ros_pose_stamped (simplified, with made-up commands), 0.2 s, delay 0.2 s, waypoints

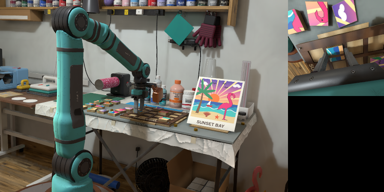R 522 160 46, 0 0 -100, 91 42 0, 52. Camera -438 -1140 440, 59 78 -19, 80 -60 5
pose: {position: {x: 0.5218, y: 0.1603, z: 0.0460}, orientation: {x: -0.538, y: -0.843, z: 0.000, w: 0.002}}
gripper: {position: 0.0518}

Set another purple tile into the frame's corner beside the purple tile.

pose: {position: {x: 0.5182, y: 0.1635, z: 0.0747}, orientation: {x: -0.544, y: -0.839, z: 0.000, w: 0.001}}
